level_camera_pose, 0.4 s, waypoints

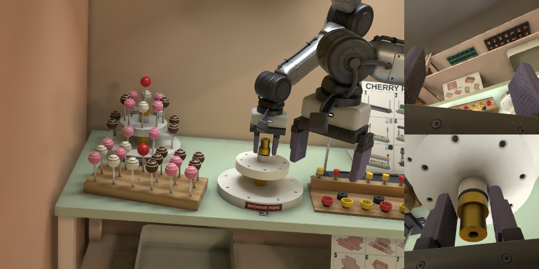R 219 587 1540, 0 100 0, -100 0 10, 39. L 230 358 898, 0 100 0, -80 0 60, 94. Base. Camera 724, 3 34 94, 100 -8 0
R555647635500600500400500510039 L558590475500600500420500560094 B500500500

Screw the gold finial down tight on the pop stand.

R555647635500600500425499434039
